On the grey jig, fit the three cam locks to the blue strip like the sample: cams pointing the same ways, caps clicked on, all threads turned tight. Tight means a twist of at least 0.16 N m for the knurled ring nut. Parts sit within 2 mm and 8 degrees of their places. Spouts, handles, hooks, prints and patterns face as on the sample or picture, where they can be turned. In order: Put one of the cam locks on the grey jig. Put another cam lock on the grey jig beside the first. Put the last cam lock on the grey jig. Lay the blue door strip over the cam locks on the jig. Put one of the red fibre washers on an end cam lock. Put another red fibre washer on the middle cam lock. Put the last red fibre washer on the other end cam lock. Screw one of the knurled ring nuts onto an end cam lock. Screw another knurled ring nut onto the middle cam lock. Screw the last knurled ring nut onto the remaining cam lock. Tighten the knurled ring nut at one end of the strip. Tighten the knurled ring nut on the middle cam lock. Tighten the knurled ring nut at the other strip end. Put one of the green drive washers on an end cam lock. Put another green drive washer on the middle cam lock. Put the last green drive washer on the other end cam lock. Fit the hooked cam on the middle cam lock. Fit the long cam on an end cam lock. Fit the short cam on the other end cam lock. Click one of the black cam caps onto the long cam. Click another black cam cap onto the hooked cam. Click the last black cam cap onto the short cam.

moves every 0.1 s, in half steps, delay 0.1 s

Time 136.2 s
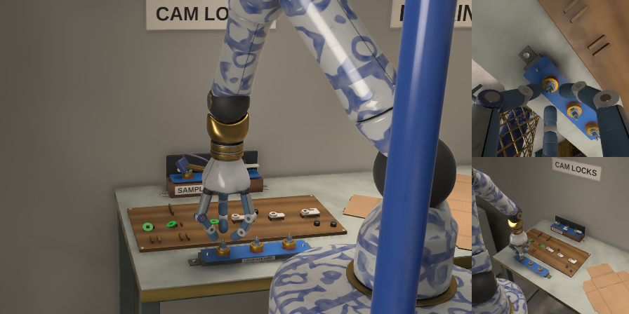C519 R499646552501600500567499574029t500477646i519511646m480511646e519519504

R515496505500382500500
R520500507500380500500
R523500508500380500500
R526500507500380500500
R528498506500380500500
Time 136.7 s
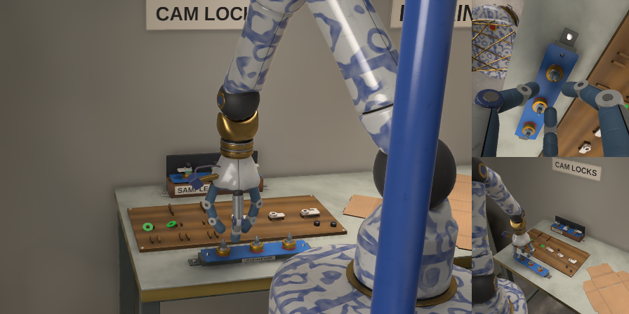C519 R505646553500600500456500590033t500476647i521512646m478513646e529516511

R527498508500380500500
R527500508499382498500
R526500507499382498500
R524500505500382500500
R519500505500382500500
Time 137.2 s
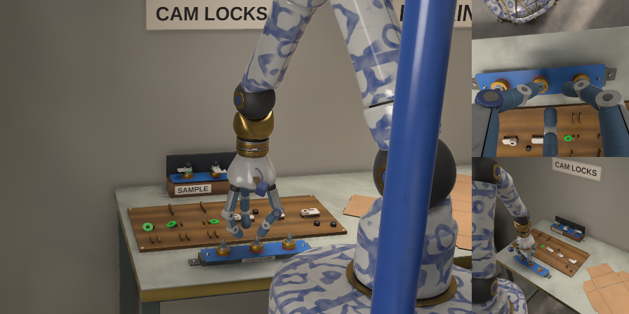C519 R511646555500600500401500514033t500476647i521512646m478513646e539515517

R517502504499380498500
R512504504499382498500
R510510503500380500500
R504518500498380501500
R500524500500382500500
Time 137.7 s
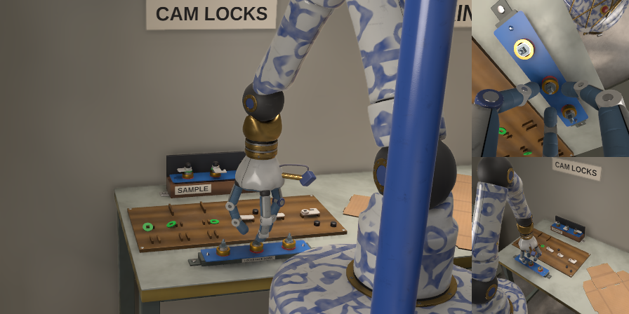C519 R514648555500600499443499418033t500476647i521512646m478513646e546516524

R500528500500382500500
R500526500500382500500
R500520500500382500500t500506498i494496497m507496497e517516530
R500514500500392500500t500503500i498499500m502499500e516514524
R502506499500434500500t500504501i497498501m503498501e512508514
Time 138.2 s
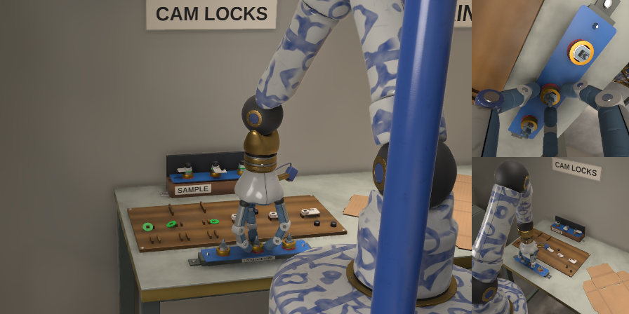C519 R514654555500600499544499410026t500479646i518510645m482511645e550521532

R502502499500476500500t500503501m501499502
R500500500t500505500i497498501m503498501
Rt500501500i496497500m505497500
Ri495497500m503498500
Rt500506497i493496496m507495496
Rt500515493i485492491m516490490
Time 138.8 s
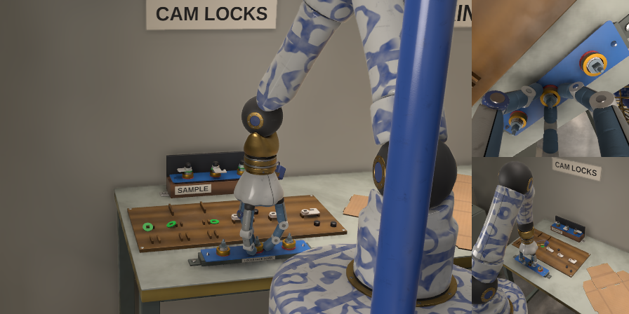C519 R514654555500600499553499415022t500480647i516509647m483510648e551521533

R500500500t500520490i478488486m523487485
Rt500516493i483490490m518490489
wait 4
R502498499
hold
hold
R502498499500510500500t500518491i480488487m521487487
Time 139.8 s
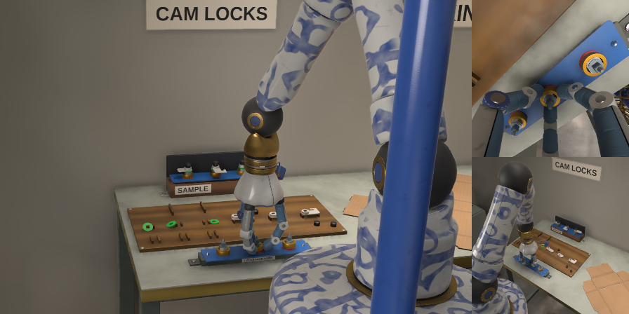C519 R514654555500600499553499415020t500482647i515509646m484509646e551521533

R502498499500550500500t500520489i478486485m523486485
R500498500500590500500t500521489i477486484m524485484
R499498498500610500500m525486484
R499498498500612500500
R499498498500612500500
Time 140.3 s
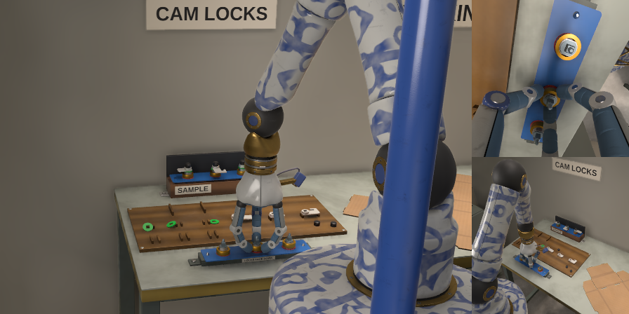C519 R514654555500600499481499402019t500482646i515509646m484509646e546520530

R499500498500612500500
R499500498500612500500
R500500500498612501500
R498500501498612501500
R497500499500610500500
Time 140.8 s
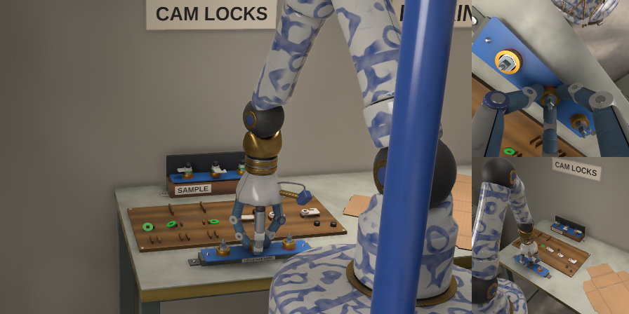C519 R514654555499600499406499466019t500482646i515509646m484509646e539519525

R497500499499610498500
R499500498497610499500
R499500498498612501500
R499502498500612500500
R499502498499610498500
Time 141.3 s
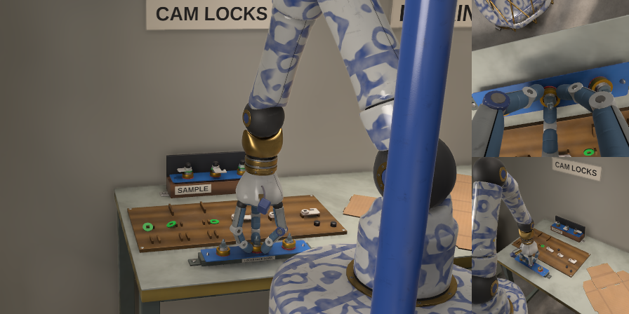C519 R514655556500600499422500563019t500483646i515509646m484509646e532519521

R499502498497612499500i478485485
R499502498498612501500
R499502498499610498500
R499502498499612498500
R501502497497610499500
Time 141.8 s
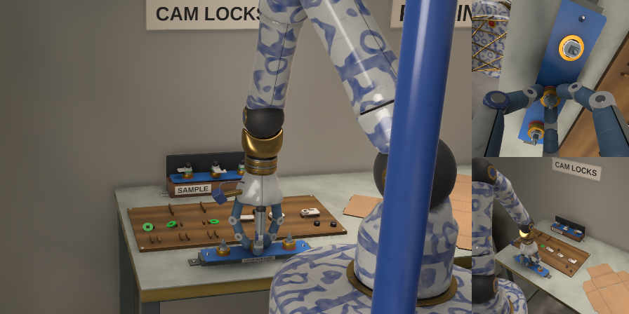C519 R514654556500600499514501599019t500483646i515508646m485510646e525520516

R501502497497610499500
R499502498499610498500m523483484
R498502496499612498500
R500502496497612499500
R500502496497612499500
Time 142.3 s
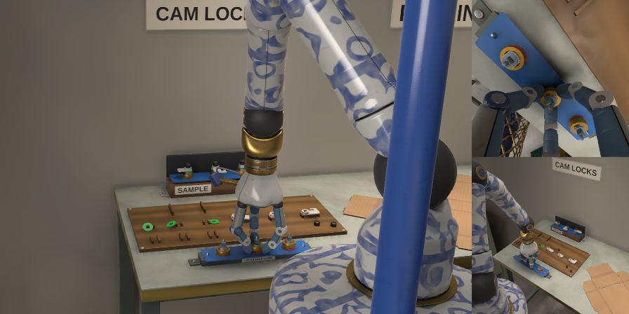C519 R514654556500600499591501540019t500483646i516508646m485509646e517523511

R501502497499612498500
R501502497499610498500i476487485
R501502497497614499500
R500502496497612497500
R500502496497600497500
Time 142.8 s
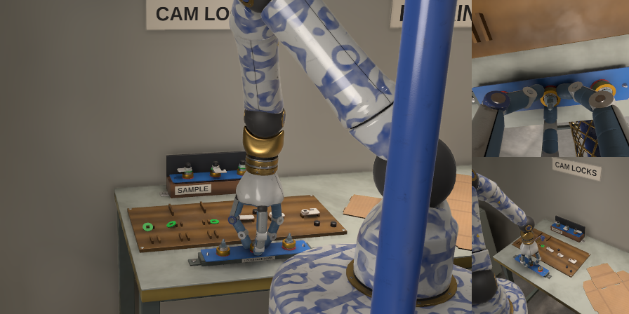C519 R514654556500600499581500442019t500483646i516508646m485509646e509527505

R500502496497560499500
hold
hold
R500500500500500500500t500519489i477487485m522485485
Rt500510496i488494494m511492494
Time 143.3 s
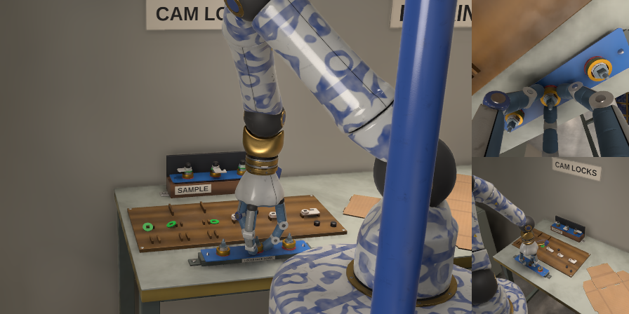C519 R514654556499600500563500422019t500483646i515509646m485509646e507529503

Rt500499500i500499500m501500500
Rt500499500i501500500m499500500
Rt500498500i502500500m499501500
Rt500498500i502501500m499501500
Ri502501500m498501500
Rt500498500m498501499
Ri502501500
hold
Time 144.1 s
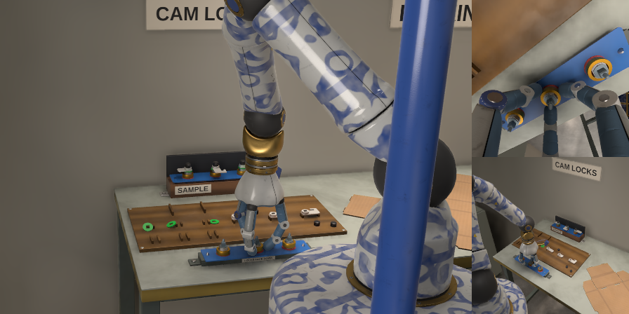C519 R514654556499600499563500422027t500479646i519510646m481511646e507529503

Rt500498500
R500496500499470498500t500495499i504502500m498501500
R502492499501422497500t500494500i505503501
R502492499504390498500t500497500i502502500
R502496499502380499500t500500501m498501501
R500498500500380500500i499500500
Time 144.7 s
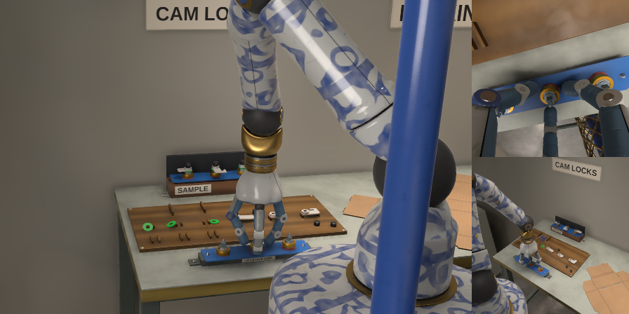C519 R514653556501600500598499481034t500474646i522513646m479512646e513525506

R500498500498380501500
R502498499498380501500
R500500500500380500500
R500500500501382502500
R500500500498380501500
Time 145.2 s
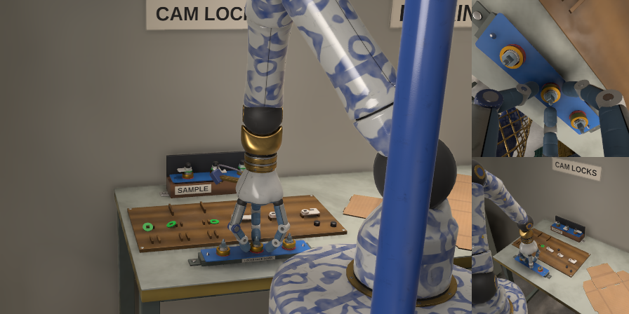C519 R514653556502600500570499571034t500475647i522513646m478513647e522520512

R501498502498378501500
R500498500498380501500
R500500500498380501500
R500500500498382501500
R500500500500380500500
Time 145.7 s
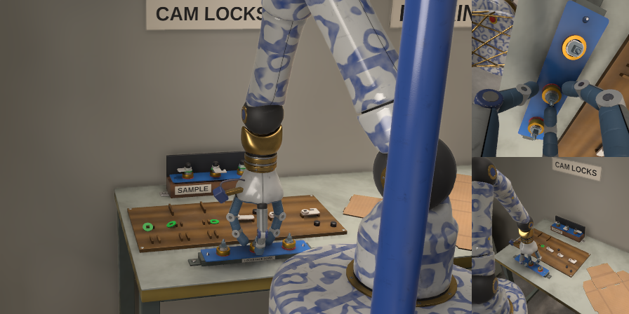C519 R514653556501600499467501594034t500475647i522513646m478513647e531519518

R502500499500380500500
R500500500498380501500
R500498500498380501500
R500498500498382501500
R502500499498382501500
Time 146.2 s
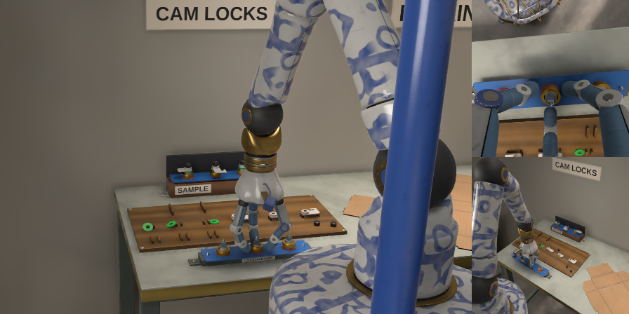C519 R514653555501600499401501513034t500475647i522513646m478513647e538518524

R500500500500382500500
R500500500500380500500
R500500500498380501500e525504518
R501500502498380501500
R500500500498380501500
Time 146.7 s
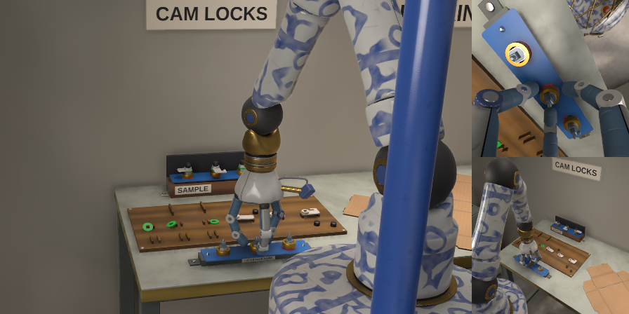C519 R514653555501600499452499412034t500475647i522513646m478513647e546519529

R501500497498380501500t500501500m501499500
R500504500501380502500t500503499i498499499m503498499
R500512500501382502500t500509497i490494496m511494495
R500512500498410501500t500505500i496498500m505497500
R500506500498458501500t500503501i498499501
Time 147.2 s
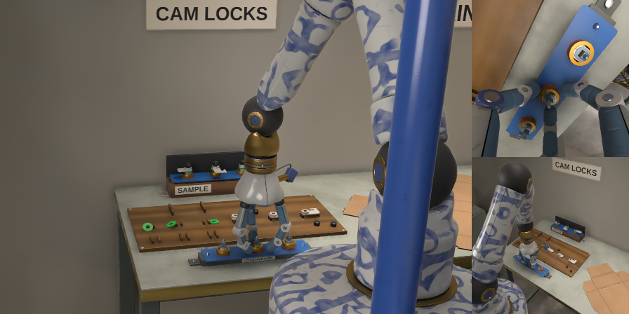C519 R514655555500600499545499411024t500479646i517510645m483510645e553522535

Rt500498501i503501502m499500501
Rt500506497i492495496m509494495
Rt500514492i482490489m518490488
Rt500518491i478487486m523487485
Ri480489487
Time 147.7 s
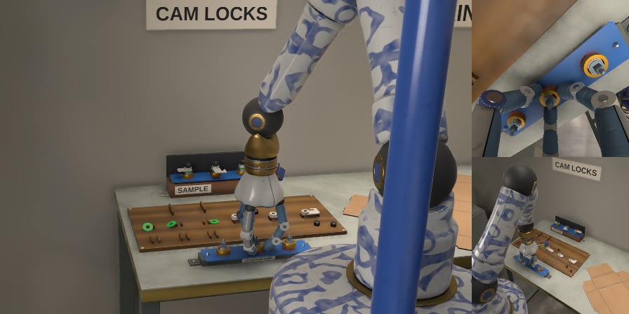C519 R514655555500600498554499416020t500481645i515509644m485509644e554523536

Ri481489488m520487487
hold
hold
R502502499500512500500
R502502499500552500500
R502500499499592498500
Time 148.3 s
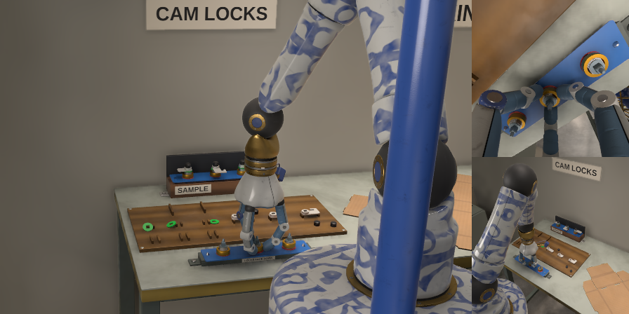C519 R514655555499600499548499412019t500481645i516508644m486509644e552522535

R500500500499610498500
R500500500499614498500i480491489
R501500497500614500500
R501500497500614500500
R501500497499612498500
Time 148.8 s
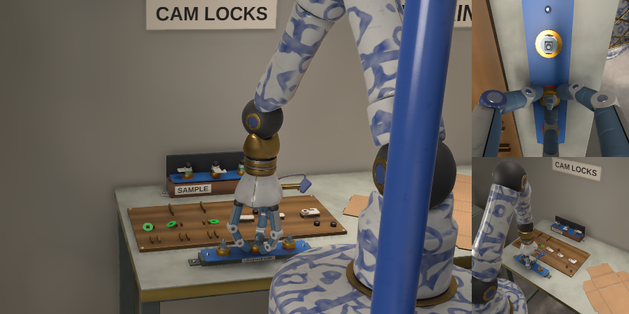C519 R514655555500600499453499412019t500482645i515508644m485509644e545520529

R502500499499612498500
R499500498499612498500i481490489m520486486
R501500497498614501500
R499500498498614501500
R499500498500614500500
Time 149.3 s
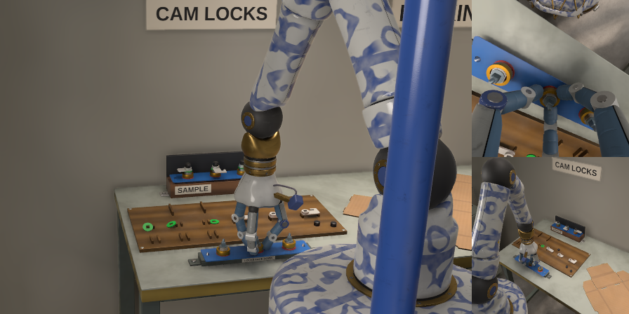C519 R514655555500600499400500495019t500482645i515509645m485509645e538519525

R498500496499612498500
R499500498499610498500
R499500498500612500500
R500500496500612500500
R500500496497614499500
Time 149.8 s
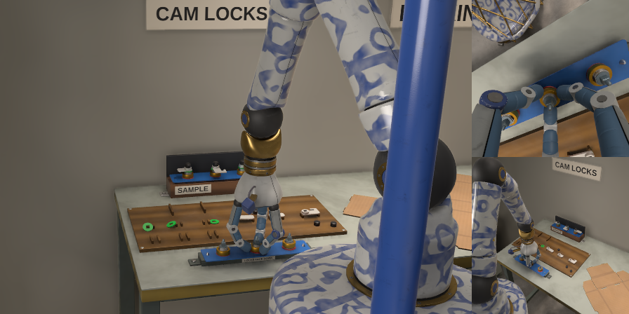C519 R514655556500600499453501588019t500482645i515509645m485509645e531520520

R499500498497612499500
R499500498499612498500
R498500496499610498500
R498500496499612498500
R499500498499614498500
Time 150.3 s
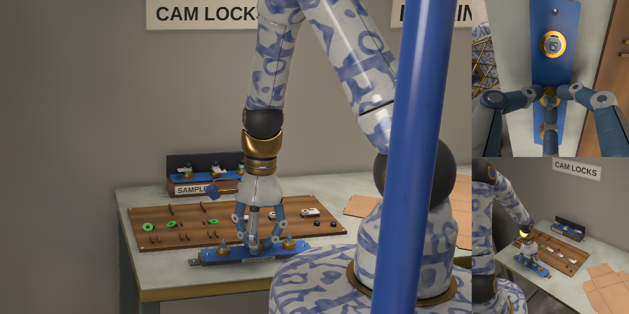C519 R514655556500600498542501591019t500482645i515509645m485510645e523521515

R499500498499612498500m521485485
R498500496499612498500
R498502496499612498500
R498502496497612499500
R499502498497612499500
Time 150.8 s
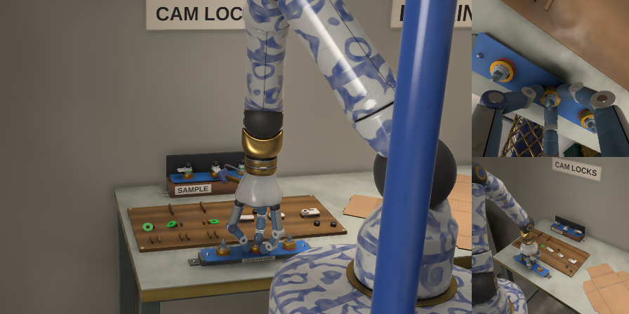C519 R514655556500600499600500501019t500482645i516508645m486510645e516524510

R499502498498612496500i479492489
R499502498498612496500
R499502498499602498500
R499502498497564499500i479493489m519484486
hold
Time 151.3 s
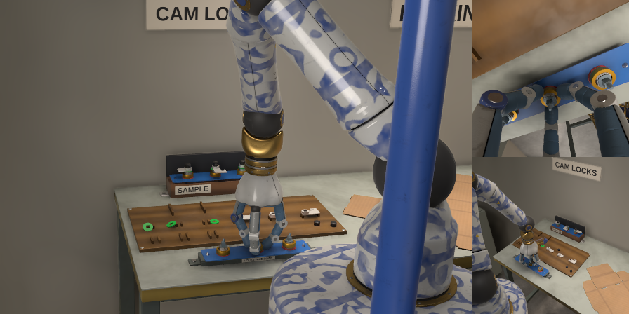C519 R514654556500600499565499424019t500482645i516508645m486510645e508528505

hold
Rt500515492i481492489m519486486
Rt500507497i490496496m510492495
Rt500499500i500499500m500501500
R501498497502468499500i501500500m499501500
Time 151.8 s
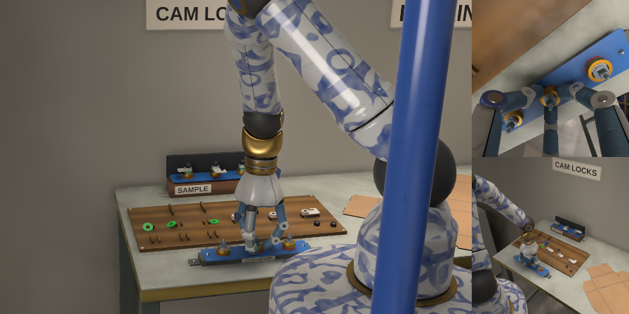C519 R514654556500600499563499423020t500482645i516509645m485509645e508528505

R501490497504422500500t500498500i502500500
R500488500503390501500i502500500m499501500
R500490500503378501500m499501500
R500496500500378500500
R500498500500380500500t500498500i502502500m497501500
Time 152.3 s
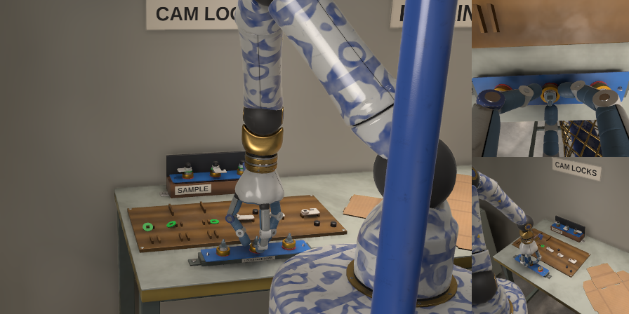C519 R514653556501600501600500493025t500479645i519509645m483511645e517522508

R501500502500382500500t500497501i502503501m496501501
R500500500500380500500t500497501
R500500500500380500500t500498501i502502501m497501501
R500500500500382500500t500498501
R501500502500382500500
